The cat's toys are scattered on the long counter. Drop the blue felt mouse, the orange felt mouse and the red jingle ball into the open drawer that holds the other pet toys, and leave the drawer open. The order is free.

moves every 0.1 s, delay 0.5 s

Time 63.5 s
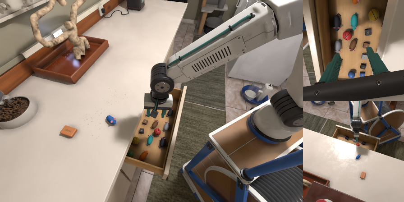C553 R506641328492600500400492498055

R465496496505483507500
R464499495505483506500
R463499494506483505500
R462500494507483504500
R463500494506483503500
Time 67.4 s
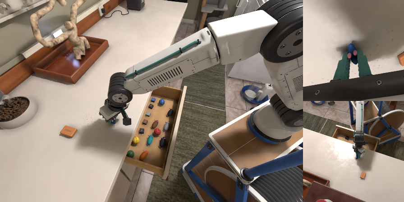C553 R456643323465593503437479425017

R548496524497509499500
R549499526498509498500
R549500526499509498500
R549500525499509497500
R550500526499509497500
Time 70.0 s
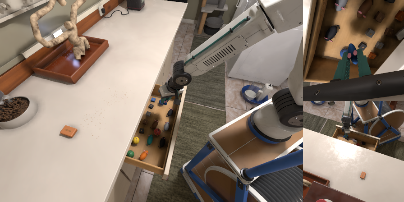C553 R519660360477597512408483464017

R498511501
hold
hold
hold
hold
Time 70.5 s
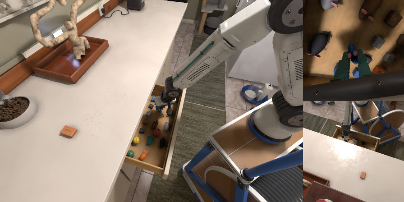C553 R513681363477597512408483464017

hold
hold
R503486498
R507470497
R510460496
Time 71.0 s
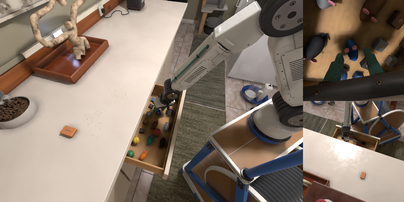C553 R513684363477597512408483464044

R511456496
R512454495
R511454495500500500525
R511453495
R511453496500501500540
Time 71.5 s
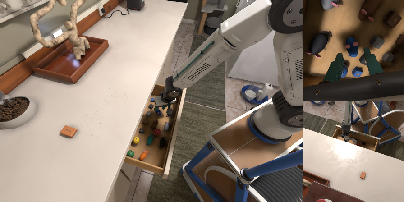C553 R514678362477597512408483464044

R510453496500501500539
R508455497500500500526
R506457498
R504462499
R502467499
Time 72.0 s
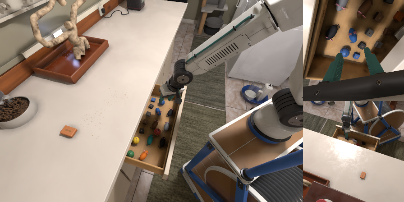C553 R520652359477597512409482463059

R500474499
R500486500
hold
R500500500
hold
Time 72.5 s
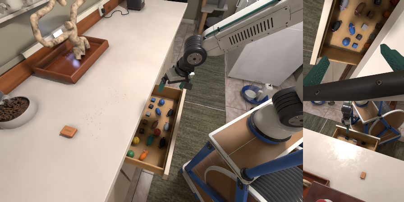C553 R525628358476596512408482464110

hold
hold
hold
hold
hold
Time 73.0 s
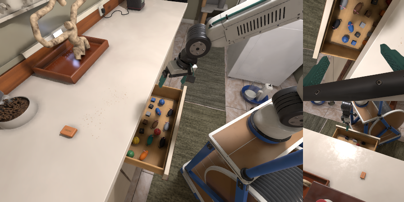C553 R525621358477596512408482464110

hold
hold
hold
hold
hold
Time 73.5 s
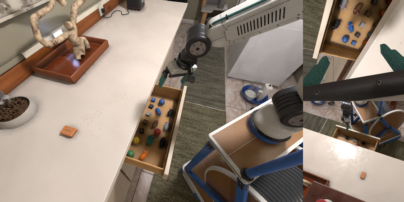C553 R525621358477596512408482464110

done
